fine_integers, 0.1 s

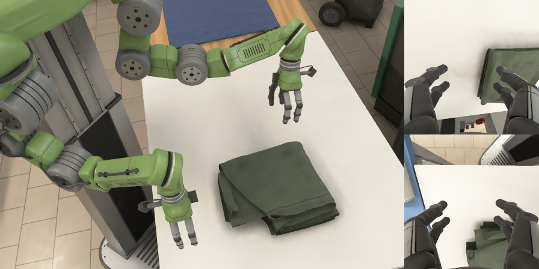R 376 -113 124, 1 -1 -100, -72 69 -1, 90, tips 18 -53 147, 18 53 147, -18 53 147, -18 -53 147. L 412 375 131, 3 -25 -97, 77 -61 18, 90, tips 19 53 147, 18 -53 147, -18 -52 147, -18 53 147. Base. Camera 807 -432 1064, -45 48 -75, 81 57 -13
37600,-11333,12401,-12351,28820,-131,8995,1801,-5297,14680,1842,5298,14684,-1842,5298,14697,-1842,-5291,14693,41210,37518,13121,26196,12403,-1167,8971,1866,5280,14671,1842,-5290,14678,-1842,-5247,14669,-1842,5286,14658,0,0,0

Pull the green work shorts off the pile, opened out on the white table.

38414,-11808,11997,-12369,28885,24,9012,1803,-5317,14677,1842,5332,14681,-1842,5332,14694,-1842,-5329,14689,42054,37053,12929,26285,12449,-1264,8979,1865,5300,14669,1842,-5323,14676,-1842,-5279,14666,-1842,5324,14654,3406,-2401,-387
